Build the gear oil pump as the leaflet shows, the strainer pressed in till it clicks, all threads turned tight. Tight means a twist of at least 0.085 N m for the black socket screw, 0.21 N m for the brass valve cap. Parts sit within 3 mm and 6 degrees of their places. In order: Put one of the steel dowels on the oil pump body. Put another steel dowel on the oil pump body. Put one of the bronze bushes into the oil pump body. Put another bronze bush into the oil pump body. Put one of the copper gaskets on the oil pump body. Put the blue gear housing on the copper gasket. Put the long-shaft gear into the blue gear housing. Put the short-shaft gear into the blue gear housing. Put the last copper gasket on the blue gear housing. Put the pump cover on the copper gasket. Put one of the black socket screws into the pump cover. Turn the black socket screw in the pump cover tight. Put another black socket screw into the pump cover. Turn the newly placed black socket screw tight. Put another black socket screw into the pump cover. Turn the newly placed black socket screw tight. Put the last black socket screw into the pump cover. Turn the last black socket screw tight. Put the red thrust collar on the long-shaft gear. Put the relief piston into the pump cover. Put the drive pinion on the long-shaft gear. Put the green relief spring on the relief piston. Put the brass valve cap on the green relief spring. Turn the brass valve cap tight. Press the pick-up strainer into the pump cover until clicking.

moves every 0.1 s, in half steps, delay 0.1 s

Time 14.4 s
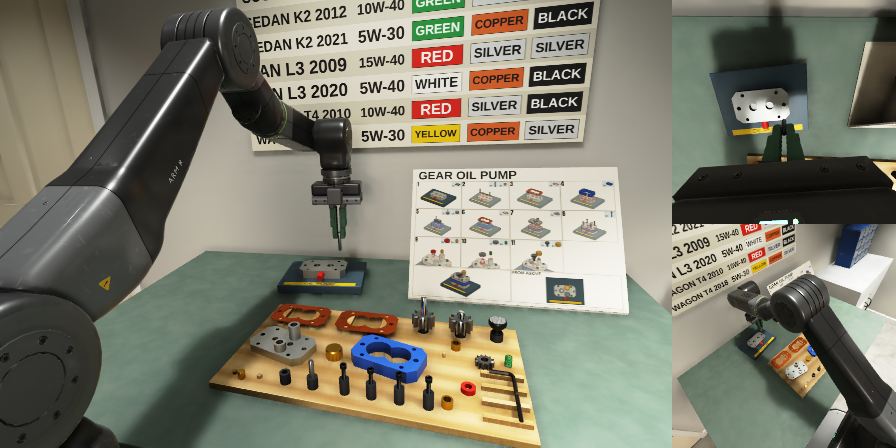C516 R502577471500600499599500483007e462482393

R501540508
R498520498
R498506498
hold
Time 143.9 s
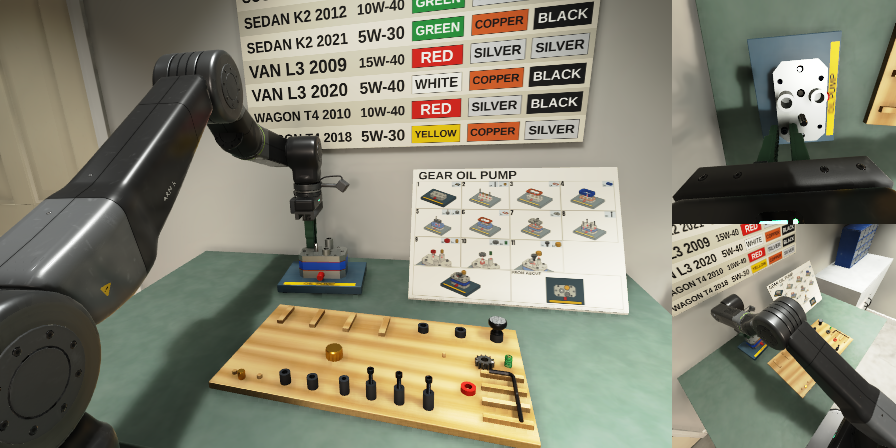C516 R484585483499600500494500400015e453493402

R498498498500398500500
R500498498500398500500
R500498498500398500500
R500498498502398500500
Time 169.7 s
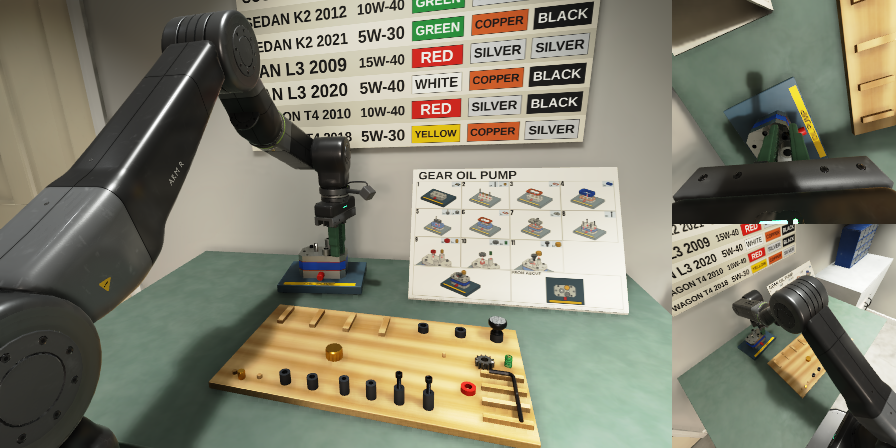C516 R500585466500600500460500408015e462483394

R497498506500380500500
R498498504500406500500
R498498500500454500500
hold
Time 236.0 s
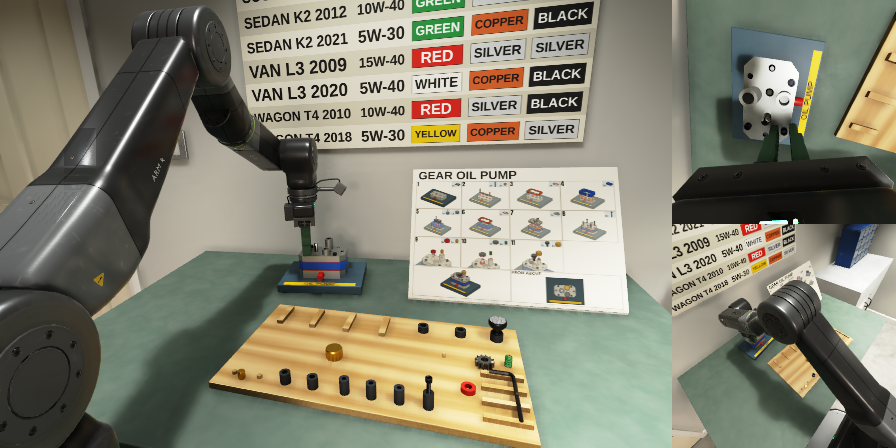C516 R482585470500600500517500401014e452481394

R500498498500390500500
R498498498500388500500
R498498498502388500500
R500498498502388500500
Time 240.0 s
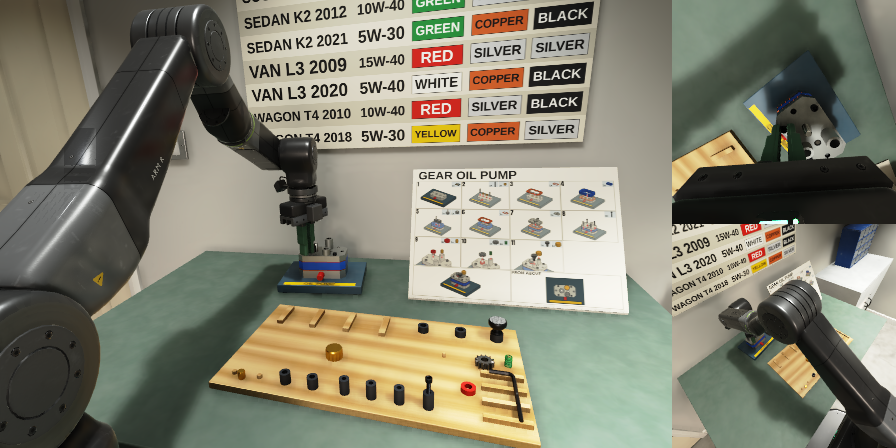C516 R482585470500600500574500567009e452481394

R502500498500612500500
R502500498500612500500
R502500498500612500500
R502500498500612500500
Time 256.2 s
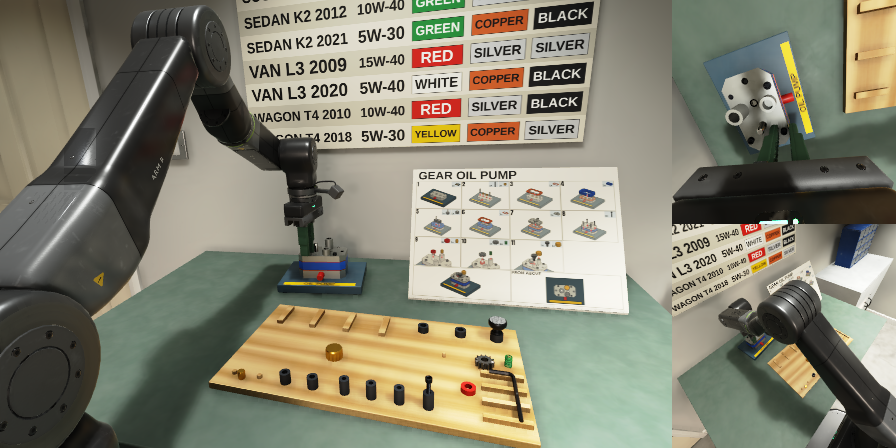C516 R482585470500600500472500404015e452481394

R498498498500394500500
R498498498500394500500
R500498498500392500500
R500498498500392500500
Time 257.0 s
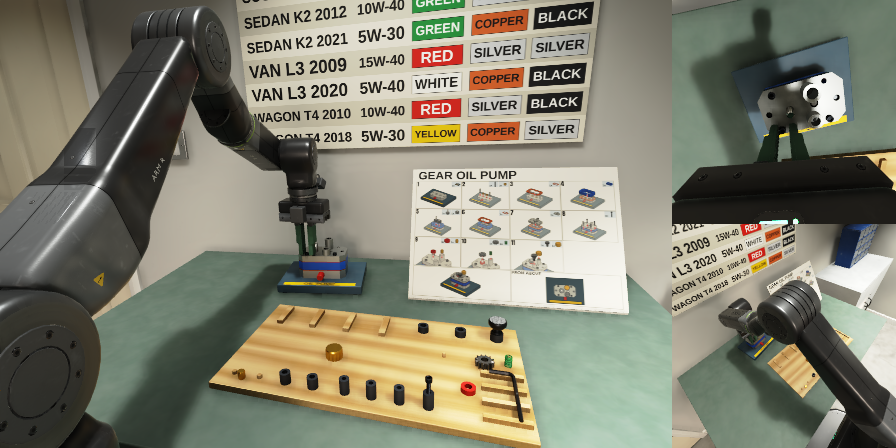C516 R482585470500600500597500476015e452481394

R498498498502392500500
R498498498502392500500
R500498498500392500500
R500498498500392500500
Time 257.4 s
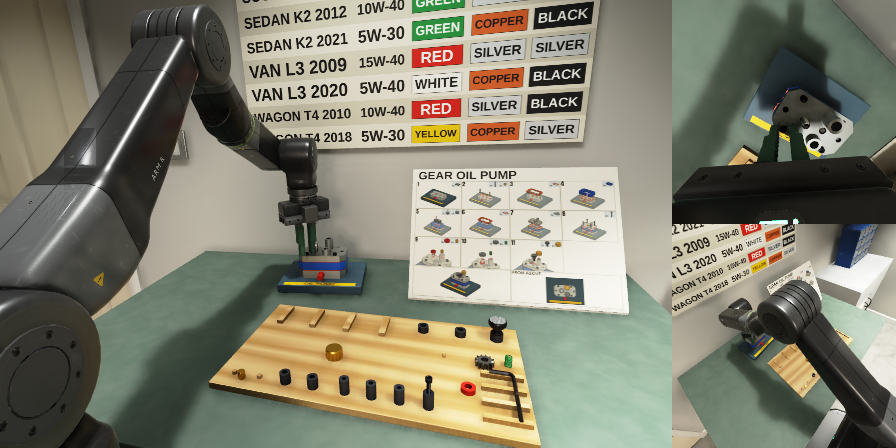C516 R482585470500600500584500554015e452481394

R500498498500394500500
R500498498500400500500
R500498498500436500500
hold
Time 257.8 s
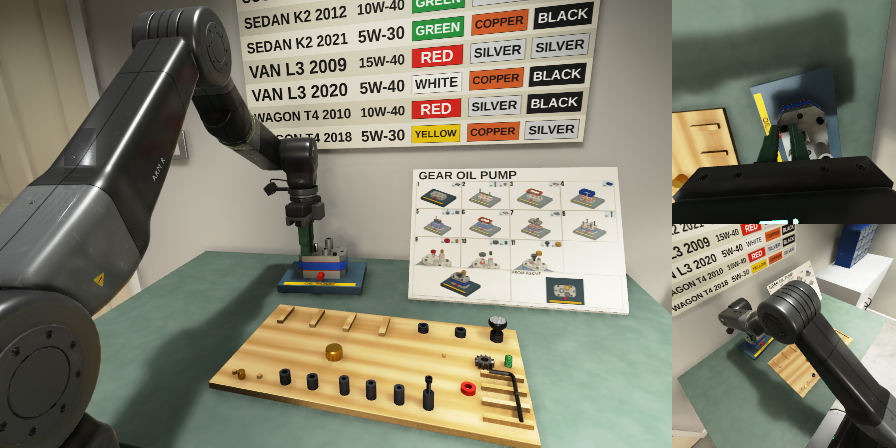C516 R482585470500600500525501597015e452481394

hold
hold
R498500498502500500485
hold
R500498498
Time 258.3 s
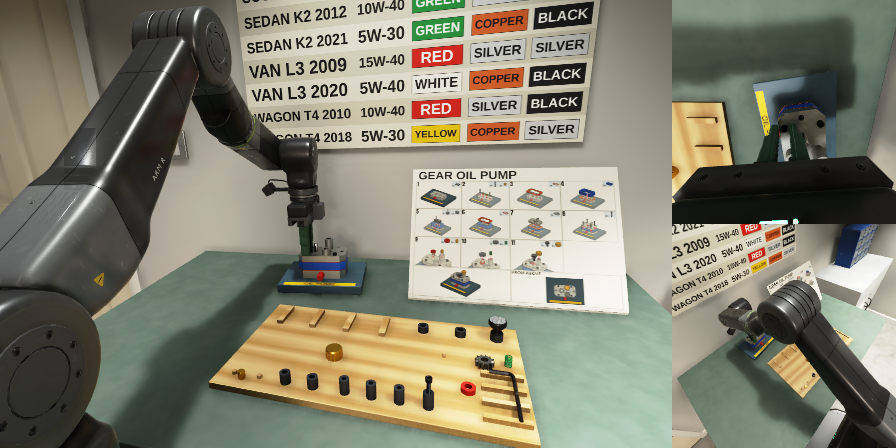C516 R482585470500600500522500598015e452481394

hold
R500498496500524500500
R500498496498568500500
R500498498498598500500
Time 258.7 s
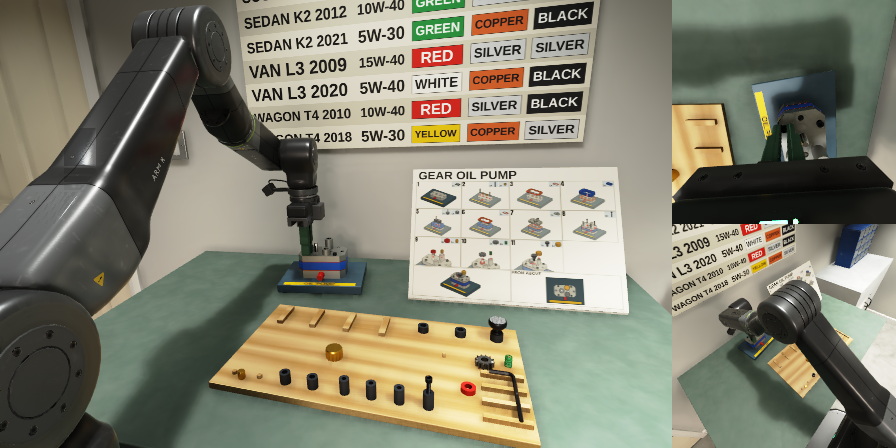C516 R482585470499600501528500596008e452481394

R500498498500608500500
R500498498500608500500
R500498498500608500500
R502498498500608500500
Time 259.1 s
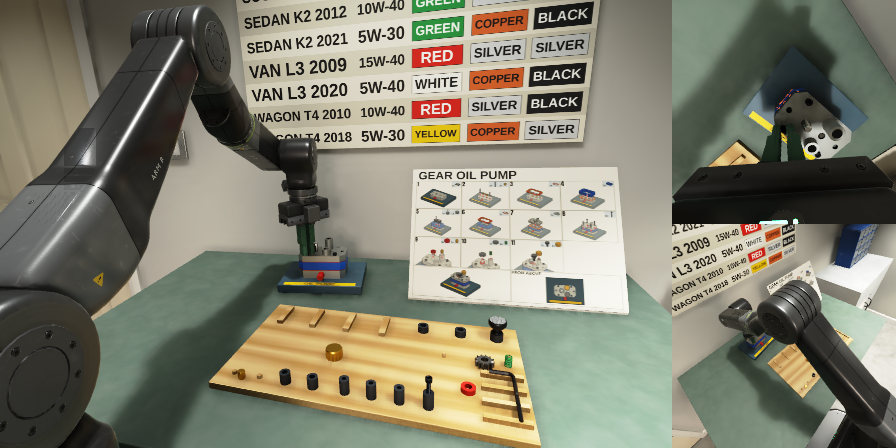C516 R482585470500600500587500549008e452481394

R502498500500608500500
R502498500500608500500
R502498500500608500500
R504498498500608500500
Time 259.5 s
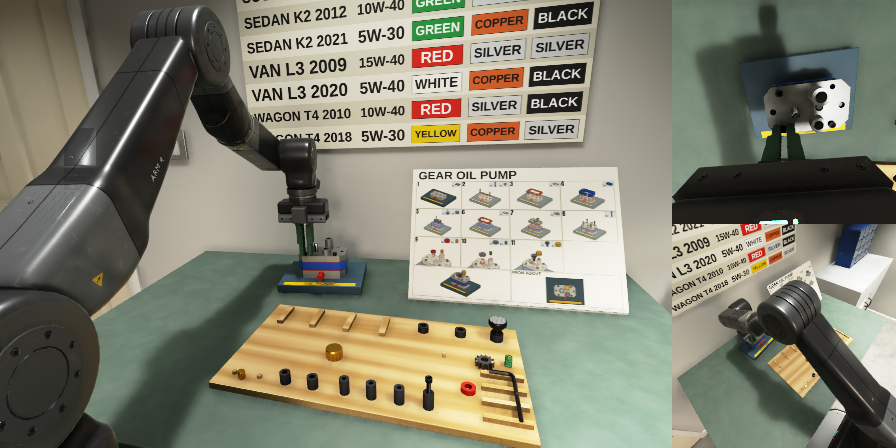C516 R481585470499600500596501471008e452481394

R504498498500610500500
R504498498500586498500
R504498498500542498500
hold
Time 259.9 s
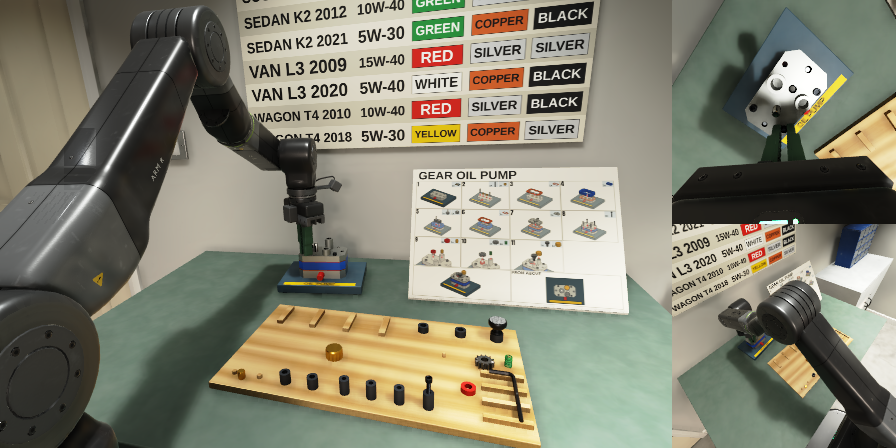C516 R481585470499600500551500414008e452481394

hold
R504498496500544500500
R504498496500578500500
R504498496500558500500
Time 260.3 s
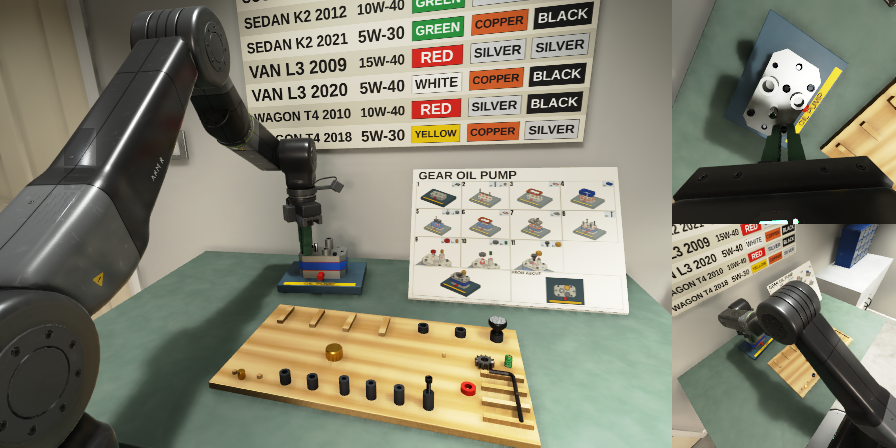C516 R481585470500600500536500407008e452481394

R502498496500522500500
hold
hold
R502506496
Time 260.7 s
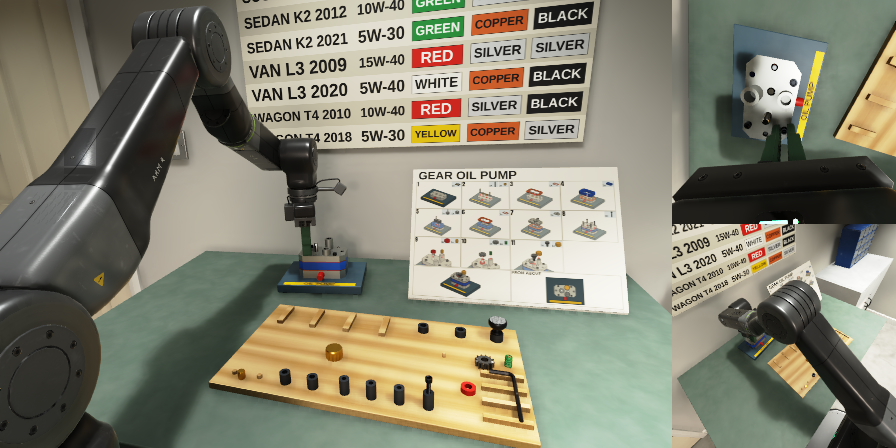C516 R481585470499600500510500400009e452481394

R502512496500506498500
R502512496500544498500
R502512496498586500500
R500512496498604502500
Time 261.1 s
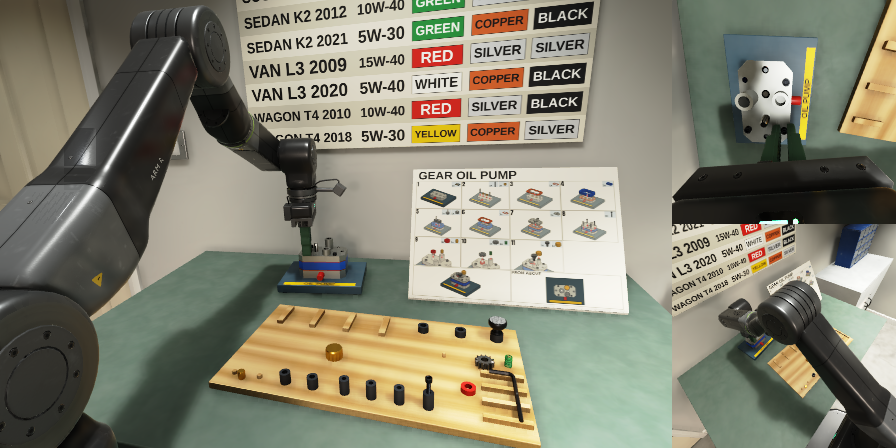C516 R482585470500600501487501401009e452481394

R500512496500608500500
R500512498500608500500
R500512498500610500500
R500512500500610500500
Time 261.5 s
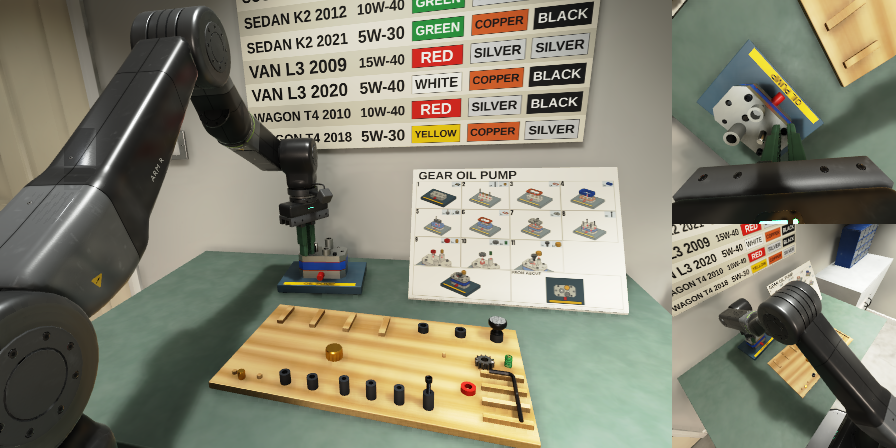C516 R482585470500600500420500440009e452481395

R500512500500602500500
R502506498500564500500
R502500498
R502498498500504500500
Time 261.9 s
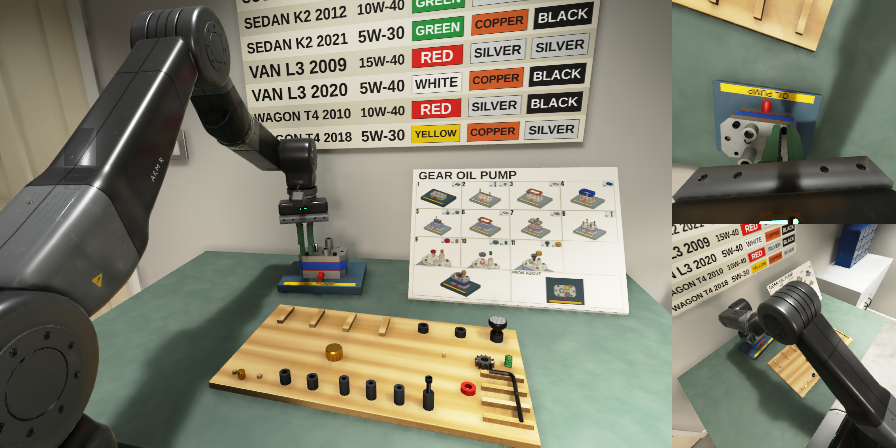C516 R481585470500600500400500495008e452481394

hold
hold
R502498498500500498510
R502498498500500498507
hold
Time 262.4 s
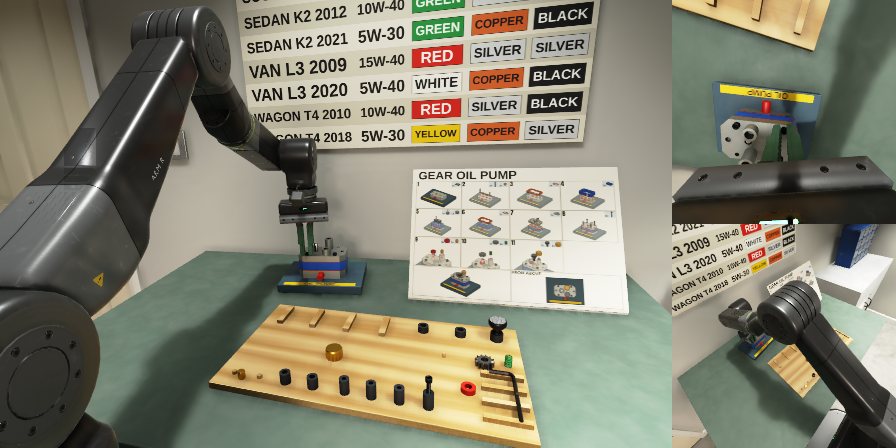C516 R481585470500600500400500496008e452481394

hold
hold
hold
hold
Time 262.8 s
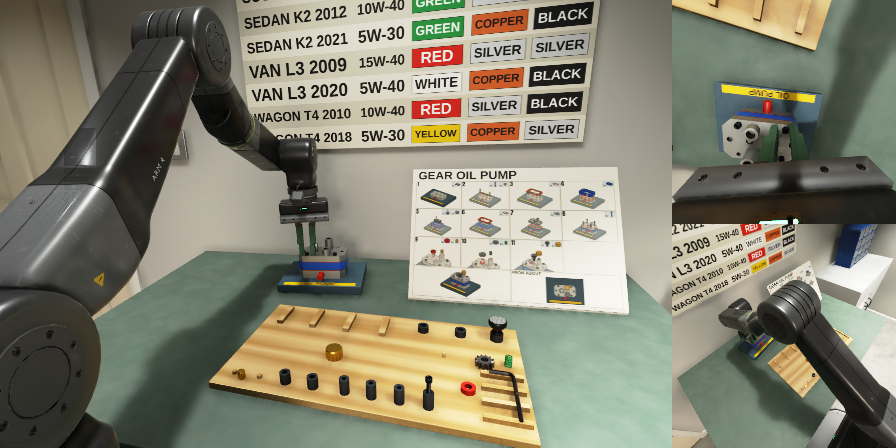C516 R482585470500600500400500496015e452481394

hold
R500474496500500500508
R503450492500498500500
R513436469500490500500
R524442442500482500500
R537462417500474500500
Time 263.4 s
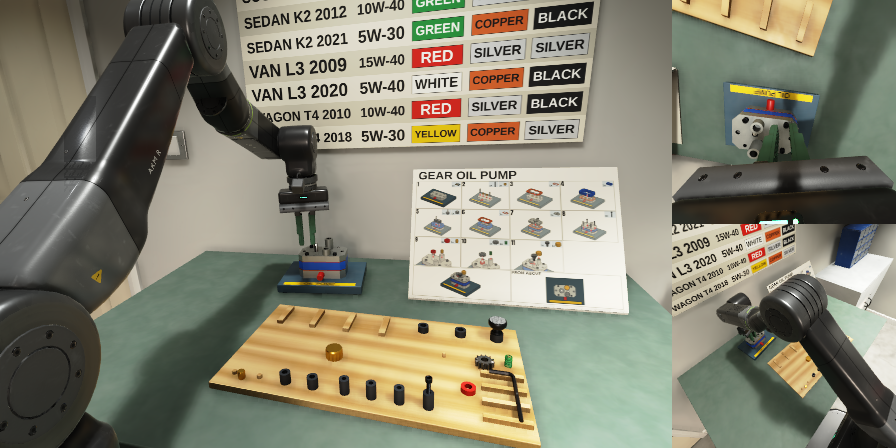C516 R483577467500600500400500492019e452476390

R542490404500470502500
R545504398500468502500
R545506398500468500500
R545504396500468498500
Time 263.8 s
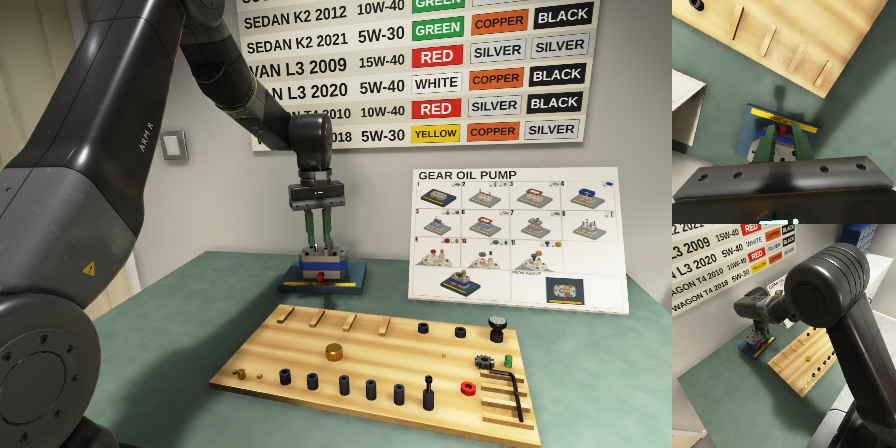C516 R492573448499600500404499471023e456464378

R545504396500468500500
R545504398498468500500
R545506398498468500500
R545506398500468500500
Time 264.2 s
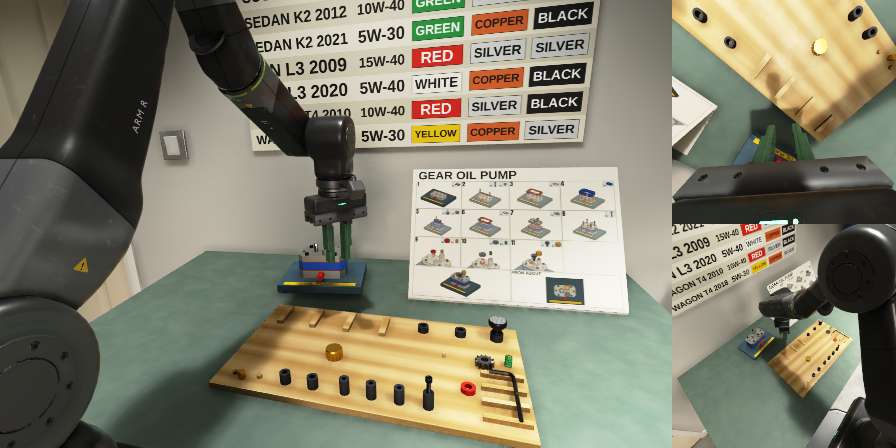C516 R502574426499600500414500449023e461456367

R545504396500468500500
R545504398500468498500
R543506398498468498500
R543506398498466500500
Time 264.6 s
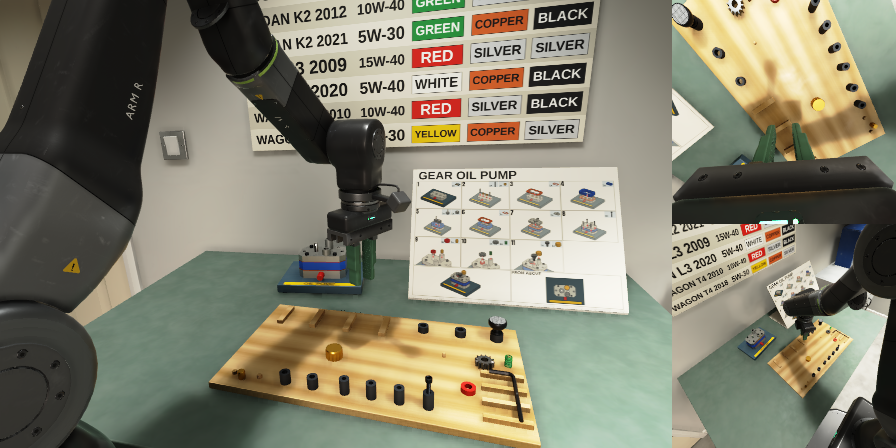C516 R512575404500600501429500430023e465452356

R545504398500466500500
R545504396500468500500
R543506396500468500500
R543512400498468498500
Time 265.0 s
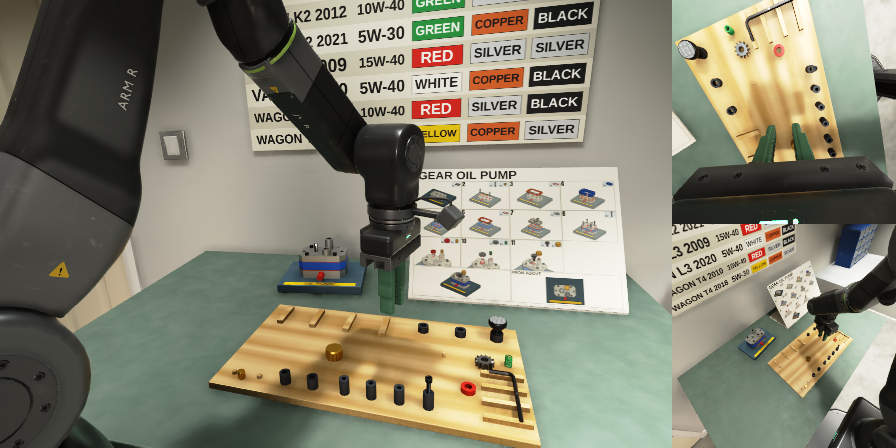C516 R522577382499600501448500414023e471449347

R540522408498470498500
R529544433498478500500
R516564459500488500500
R506558483
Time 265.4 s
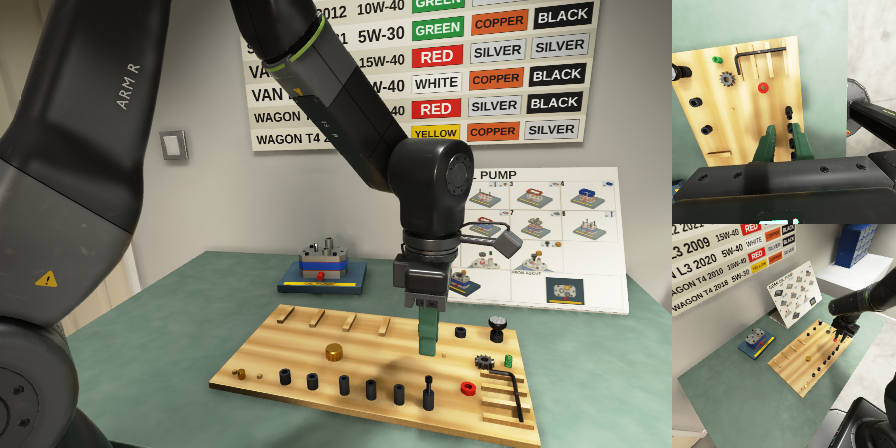C516 R530582363499600501467500405023e479450342

R500538496
R498518500
R496506500
hold
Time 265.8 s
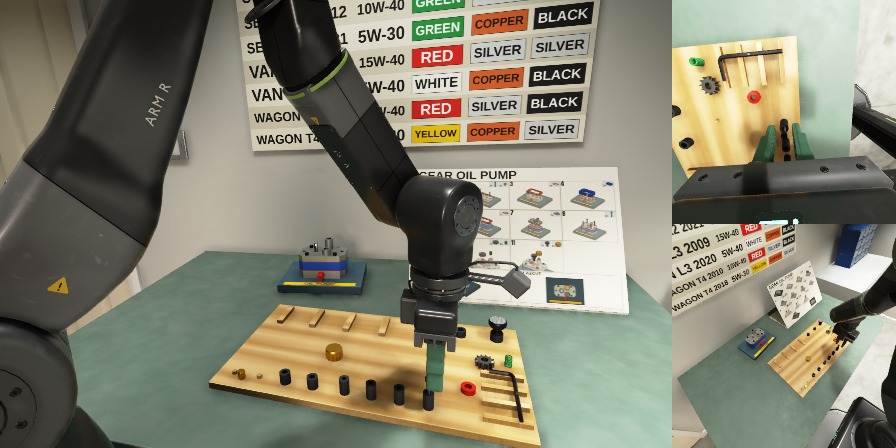C516 R531592361499600501469500405023e485454345

hold
hold
hold
R496498502
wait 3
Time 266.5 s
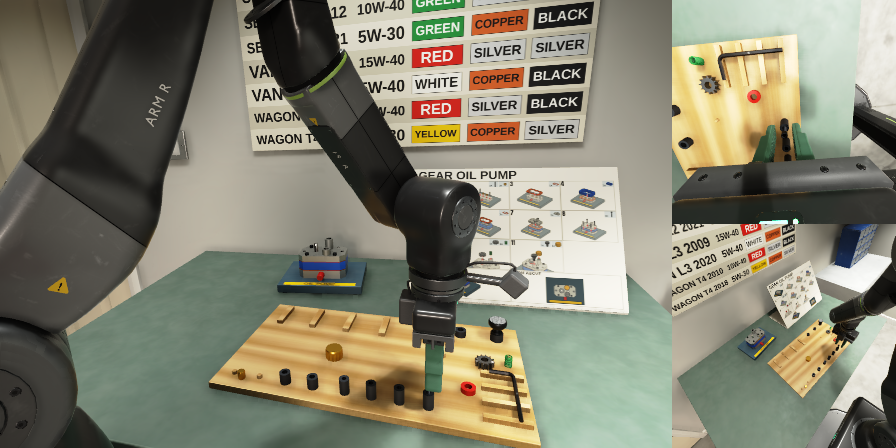C516 R531592361499600501469500405023e485454345

R498498500498500500477
hold
hold
R498498498500500498500
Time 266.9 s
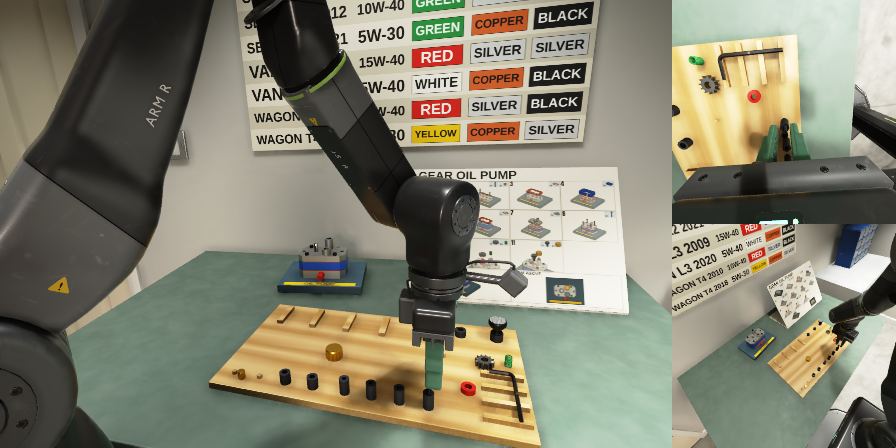C516 R531592361499600500469499405009e485455346

hold
hold
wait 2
R496476500
R496448500
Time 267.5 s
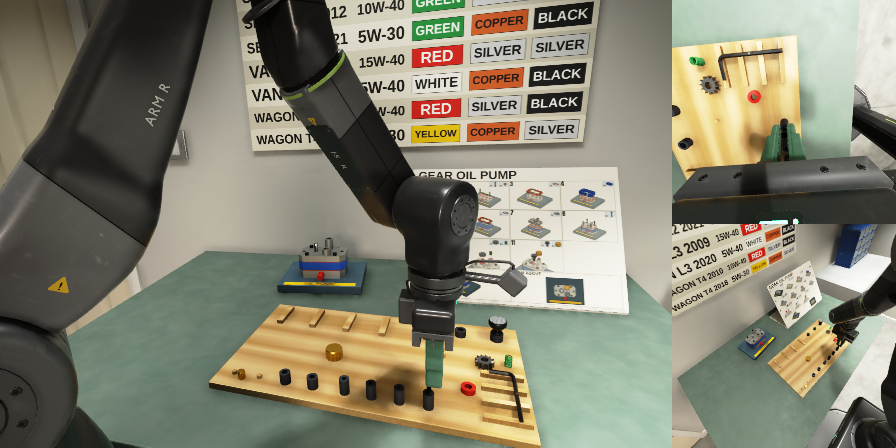C516 R531591361500600499469500405009e484454346

R496422504500498500500
R495408514500494500500
R490412541500486500500
R481428566500478502500
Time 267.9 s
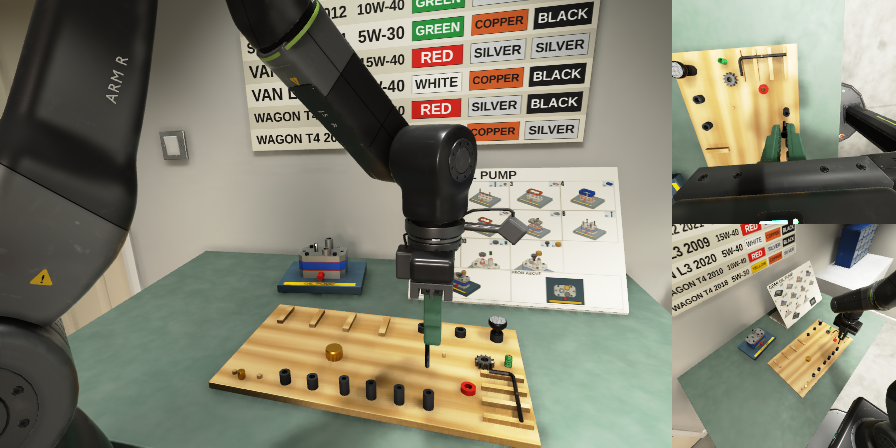C516 R530574363501600500472500404009e475447339

R476456590500472502500
R473480602500470500500
R473492606500468500500
R473494606502466500500
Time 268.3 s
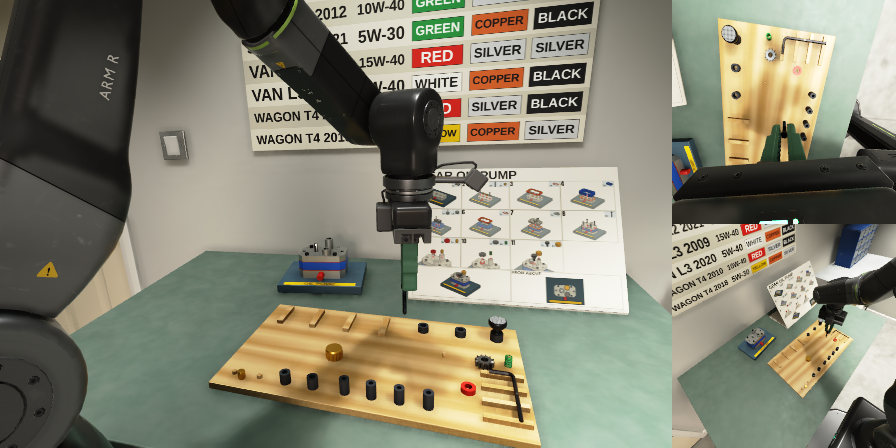C516 R525566383500600499493499400009e468446342

R473494606502466500500
R473494606502466500500
R473494606502466500500
R473494604502468500500
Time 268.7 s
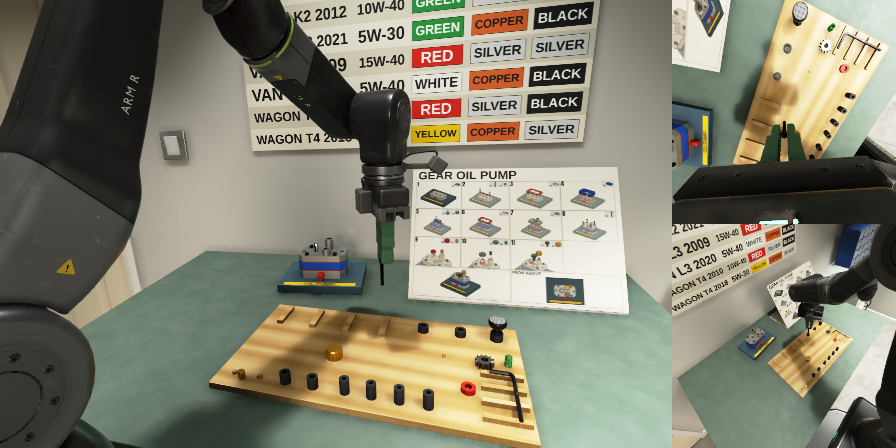C516 R520565406500600499519499402009e467450353

R471492604500468500500
R471492604500466500500
R473494604502466500500
R473494604502468500500
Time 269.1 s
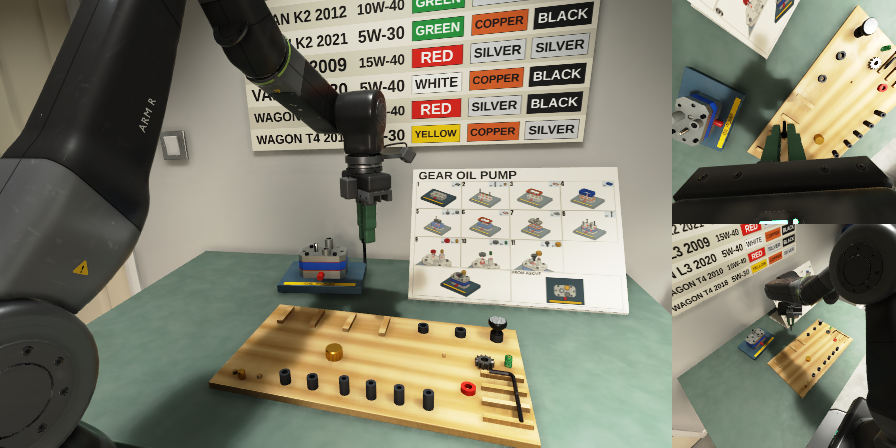C516 R514564430500600499543499410009e465457365

R473494604502468500500
R473494604502466500500
R473494604500466500500
R473494606500466500500
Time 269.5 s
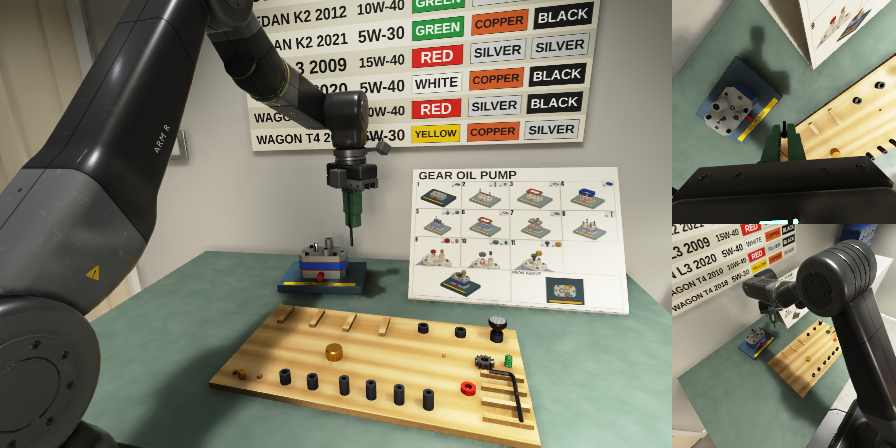C516 R508563453500600499564499423009e464466378

R473494606502468500500
R473500600502468500500
R477524584502472500500
R483550563502480500500
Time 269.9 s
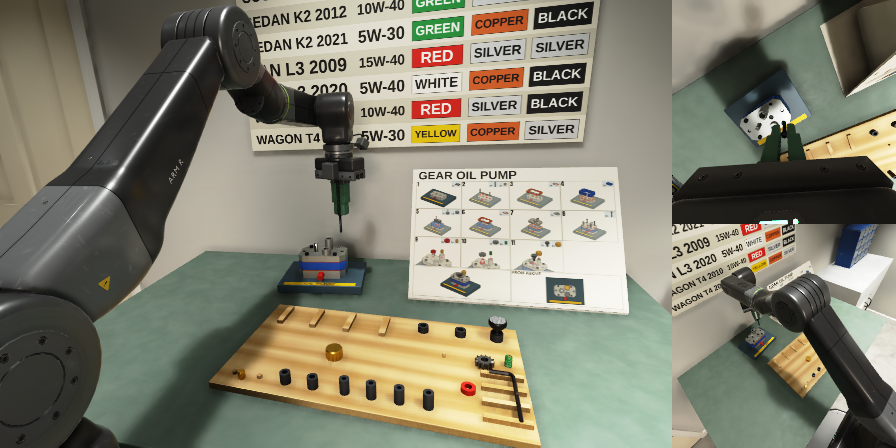C516 R503563475500600499581499441009e462482393

R490552533500490500500
R497540510
R500520498502500500500
hold
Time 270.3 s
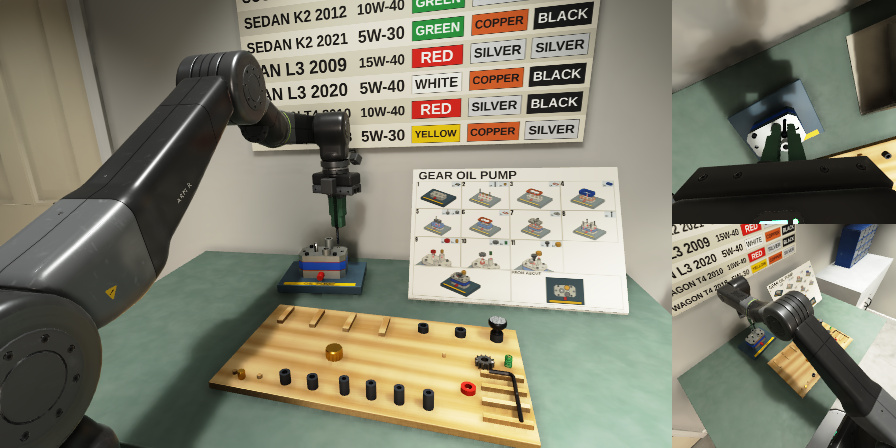C516 R501573482500600499584499446009e462494400

hold
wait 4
R500500496
hold
hold
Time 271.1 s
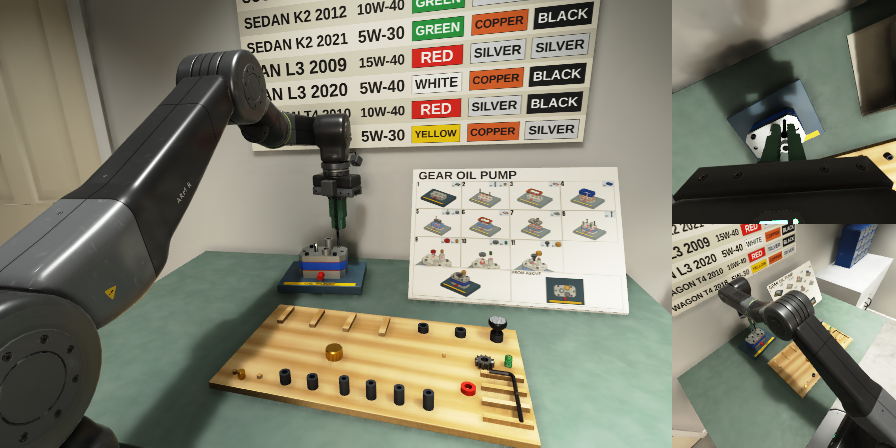C516 R501573482500600500584500446009e462494400

R500496498
hold
R500502498
R498508500
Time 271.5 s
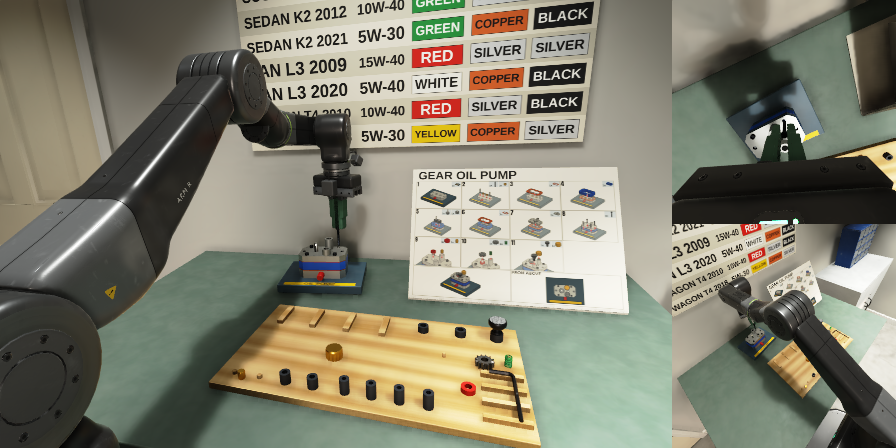C516 R502573481500600500584500446009e462494400

R498514500
R498520498
R500526498
R500530498
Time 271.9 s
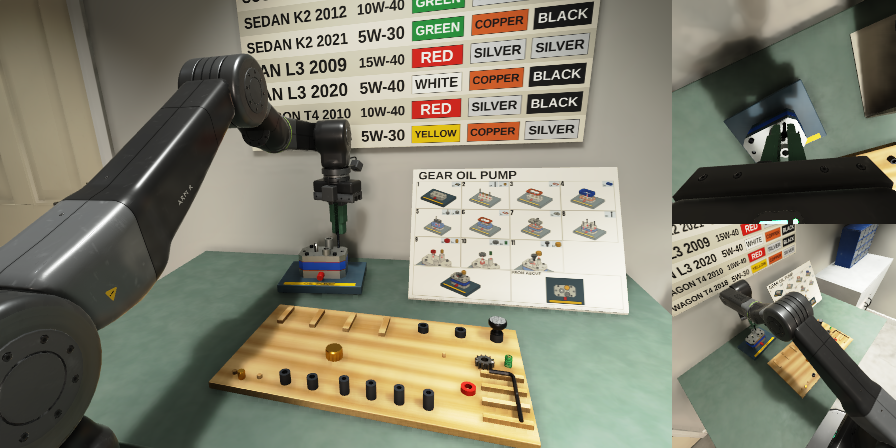C516 R501577482500600500584500446009e462495401

R500532498
R498528498
R498518498
hold
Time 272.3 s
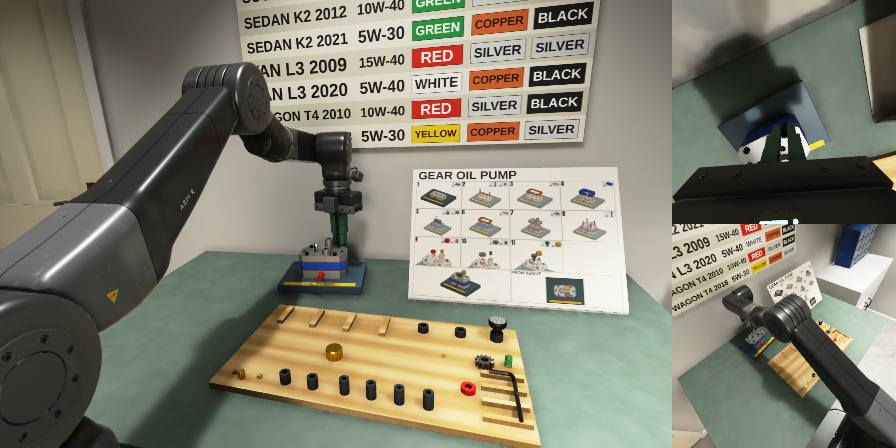C516 R502584482500600500584500446009e463498402

hold
hold
hold
R504498496502540500500
R507498495502580500500
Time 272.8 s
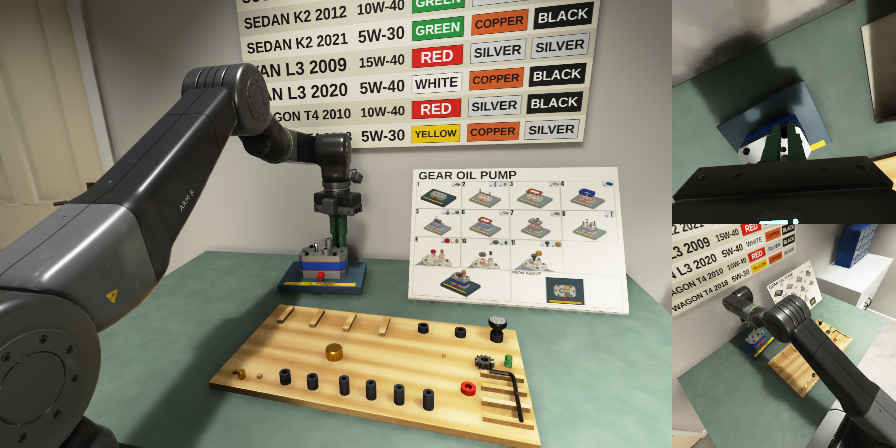C516 R501584482500600500583500444009e462498402

R507498493500594500500
R505498492500596498500
R505498492500598498500
R503498492500596500500
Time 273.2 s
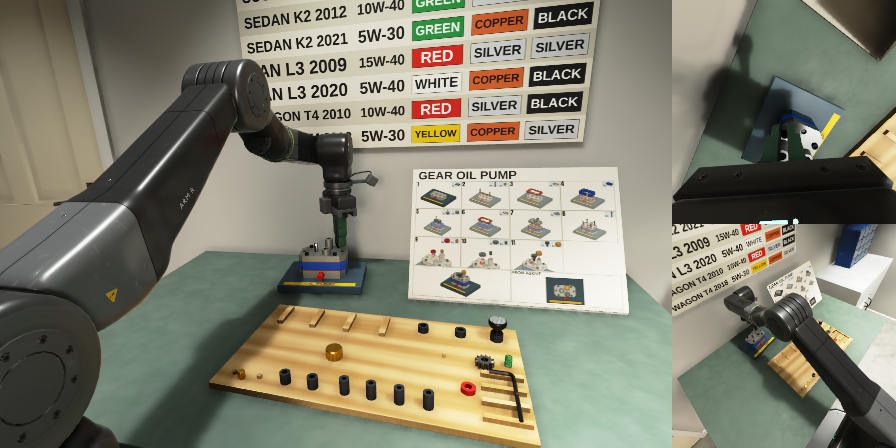C516 R502584481500600500527500404009e463497401

R503498492500596500500
R501498492498598500500
R501498492498598498500
R499498492500590498500
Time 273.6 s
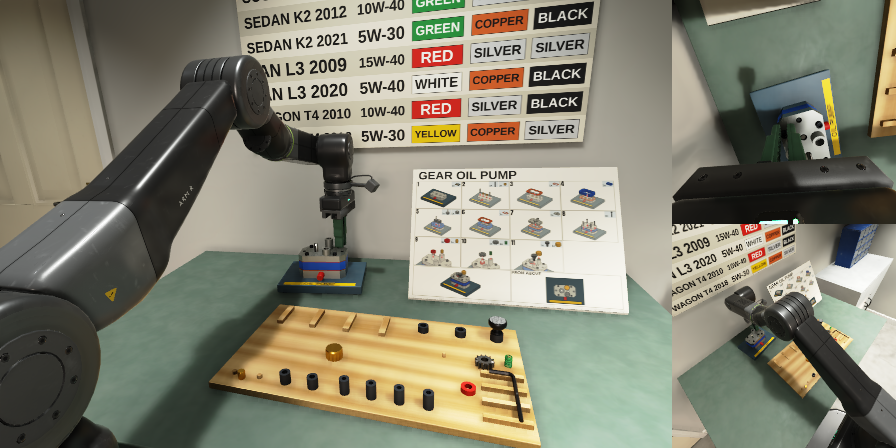C516 R502584479499600500457499410009e463496401

R501498494500556498500
R502498496500520500500
R502498496500504500500
hold
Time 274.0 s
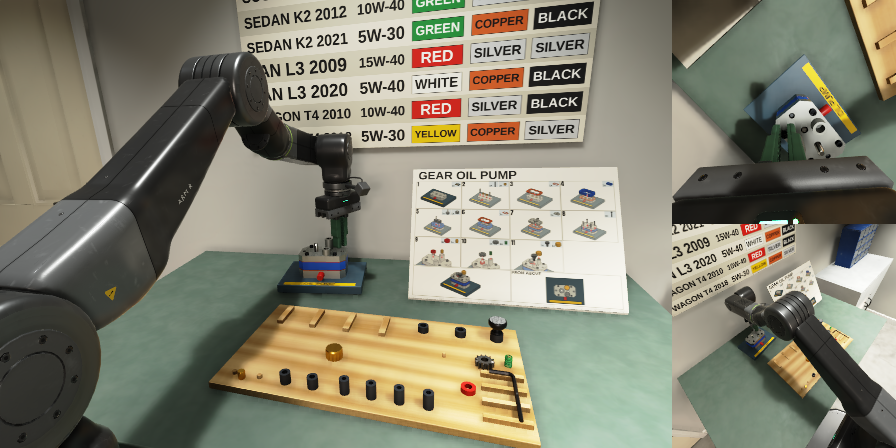C516 R502584479499600500429500429009e463495400

R502498498500500498510
R502498498500500498506
hold
hold
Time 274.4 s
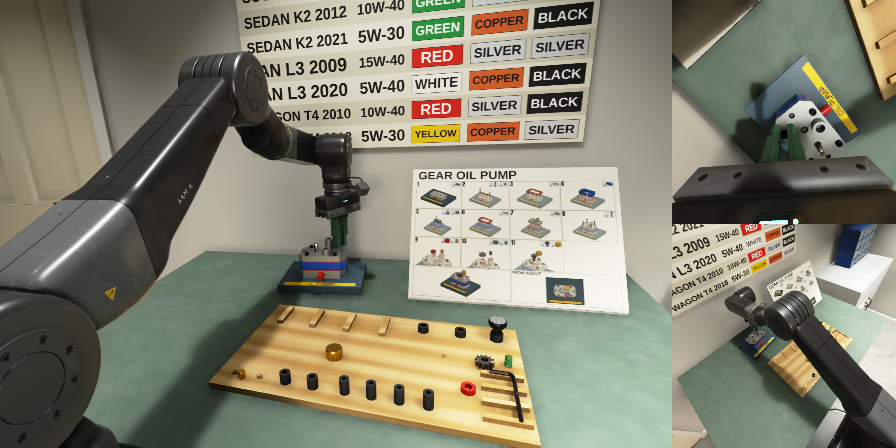C516 R502584479500600500429500430018e463494400

R500498498500500500500
hold
R498498498500492500500
R500498500500450500500
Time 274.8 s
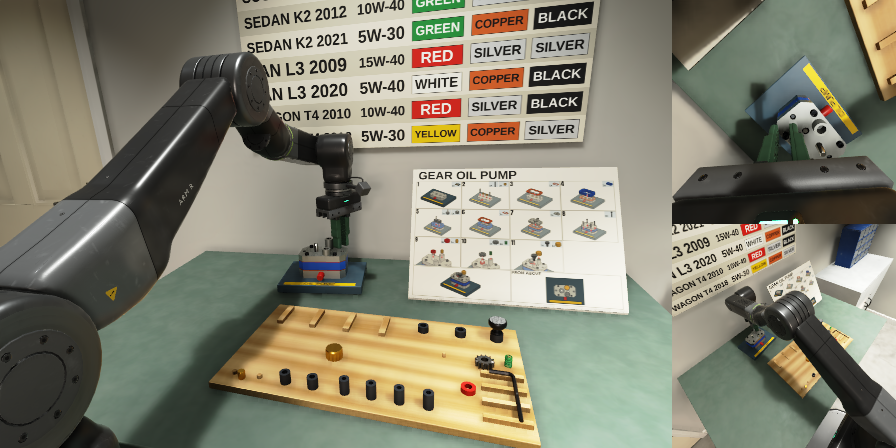C516 R502584479500600500429500429015e463495400

R502500502500406500500
R502500504500384500500
R499498506500380500500
R497498506500380500500
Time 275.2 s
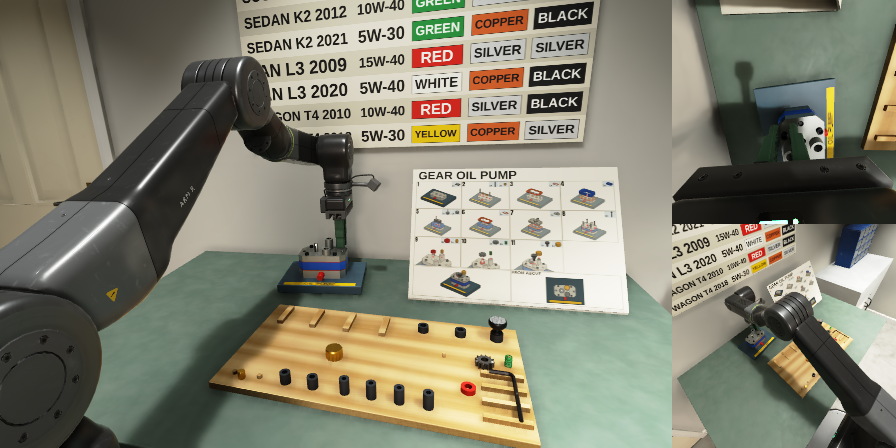C516 R502585480500600500491500400015e463496401

R497500506500380500500
R496500504502380500500
R496500502500390500500
R496500500500430500500
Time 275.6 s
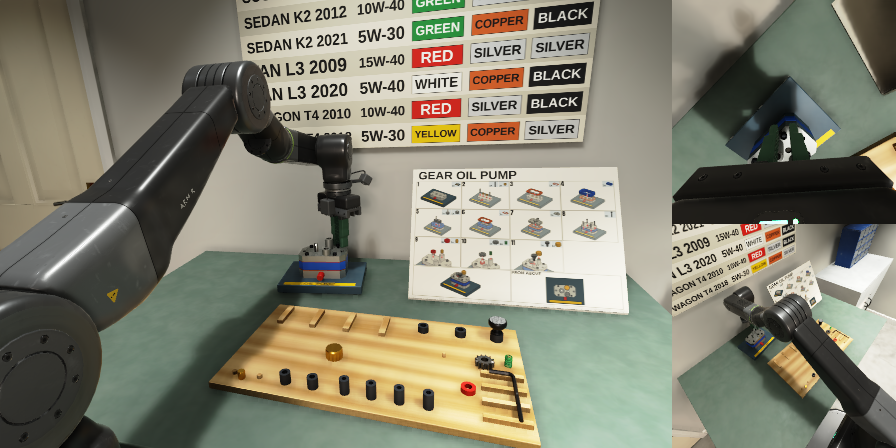C516 R502585481500600500572500430015e463497402

R498500500
hold
hold
R498498498500500500485
hold
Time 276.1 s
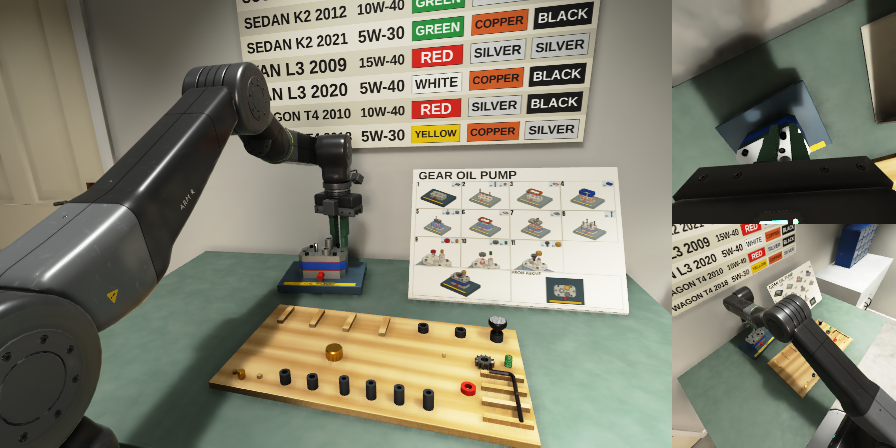C516 R502585481500600500584500446015e463498402

hold
hold
hold
hold
R502498496500508500500
